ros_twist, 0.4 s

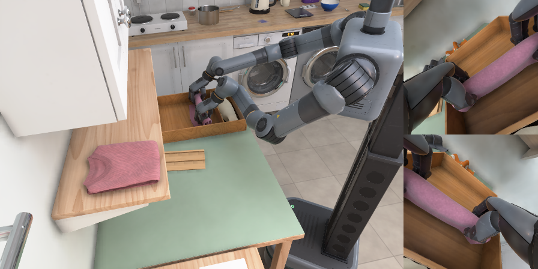R 735 -94 870, 1 4 -100, 80 59 3, 7, tips 18 34 123, 25 59 125, 6 57 124, -14 43 56. L 636 39 870, 4 -2 -100, -80 -60 -2, 10, tips 17 -33 123, 25 -60 124, 6 -58 124, -14 -43 57. Base. Camera 128 1015 1699, 36 -68 -64, -90 -44 -5

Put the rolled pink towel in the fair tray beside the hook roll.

right_twist: {linear: {x: -0.016, y: -0.012, z: -0.014}, angular: {x: -0.02, y: 0.04, z: 0.00}}
right_gripper: {position: 0.000}
right_thumb: {thumb_x: 0.000, thumb_y: 0.000, thumb_z: 0.000}
right_index: {index_x: 0.000, index_y: 0.000, index_z: 0.000}
right_middle: {middle_x: 0.000, middle_y: 0.000, middle_z: 0.000}
right_ring: {ring_x: 0.000, ring_y: 0.000, ring_z: 0.000}
left_twist: {linear: {x: -0.016, y: -0.012, z: -0.014}, angular: {x: -0.01, y: 0.04, z: 0.00}}
left_gripper: {position: 0.000}
left_thumb: {thumb_x: 0.000, thumb_y: 0.000, thumb_z: 0.000}
left_index: {index_x: 0.000, index_y: 0.000, index_z: 0.000}
left_middle: {middle_x: 0.000, middle_y: 0.000, middle_z: 0.000}
left_ring: {ring_x: 0.000, ring_y: 0.000, ring_z: 0.000}
cmd_vel: {linear: {x: 0.000, y: 0.000}, angular: {z: 0.000}}
